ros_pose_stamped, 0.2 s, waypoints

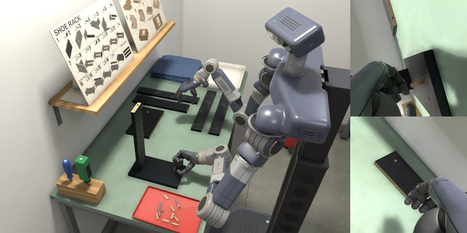R 481 -259 162, 0 0 -100, 97 26 0, 51, tips 15 14 124, 21 79 126, 4 80 125, -13 80 122, -27 82 109. L 421 117 51, 60 62 -51, -71 71 2, 7, tips 18 -31 106, 18 -63 108, 6 -43 74, -10 -40 66, -21 -39 60. Base. Camera 130 1003 1093, 24 -75 -62, -95 -31 0
right_pose: {position: {x: 0.4808, y: -0.2593, z: 0.1619}, orientation: {x: 0.608, y: 0.794, z: 0.002, w: 0.001}}
right_gripper: {position: 0.0506}
right_thumb: {thumb_x: 0.0150, thumb_y: 0.0141, thumb_z: 0.1242}
right_index: {index_x: 0.0213, index_y: 0.0795, index_z: 0.1255}
right_middle: {middle_x: 0.0039, middle_y: 0.0798, middle_z: 0.1249}
right_ring: {ring_x: -0.0126, ring_y: 0.0797, ring_z: 0.1216}
right_little: {little_x: -0.0274, little_y: 0.0820, little_z: 0.1095}
left_pose: {position: {x: 0.4210, y: 0.1173, z: 0.0515}, orientation: {x: -0.327, y: 0.806, z: 0.198, w: 0.452}}
left_gripper: {position: 0.0071}
left_thumb: {thumb_x: 0.0175, thumb_y: -0.0309, thumb_z: 0.1064}
left_index: {index_x: 0.0178, index_y: -0.0625, index_z: 0.1083}
left_middle: {middle_x: 0.0065, middle_y: -0.0434, middle_z: 0.0740}
left_ring: {ring_x: -0.0098, ring_y: -0.0404, ring_z: 0.0657}
left_little: {little_x: -0.0211, little_y: -0.0390, little_z: 0.0596}
base: {forward: 0.0000, left: 0.0000, turn_left: 0.000}

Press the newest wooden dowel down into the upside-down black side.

right_pose: {position: {x: 0.4809, y: -0.2585, z: 0.1622}, orientation: {x: 0.608, y: 0.794, z: 0.001, w: 0.001}}
right_gripper: {position: 0.0504}
right_thumb: {thumb_x: 0.0150, thumb_y: 0.0142, thumb_z: 0.1242}
right_middle: {middle_x: 0.0039, middle_y: 0.0799, middle_z: 0.1248}
left_pose: {position: {x: 0.4206, y: 0.1173, z: 0.0517}, orientation: {x: -0.329, y: 0.804, z: 0.199, w: 0.454}}
left_gripper: {position: 0.0070}
left_thumb: {thumb_x: 0.0167, thumb_y: -0.0308, thumb_z: 0.1065}
left_index: {index_x: 0.0178, index_y: -0.0622, index_z: 0.1082}
left_middle: {middle_x: 0.0064, middle_y: -0.0430, middle_z: 0.0727}
left_ring: {ring_x: -0.0099, ring_y: -0.0404, ring_z: 0.0650}
left_little: {little_x: -0.0208, little_y: -0.0390, little_z: 0.0598}
base: {forward: 0.0001, left: 0.0000, turn_left: 0.000}
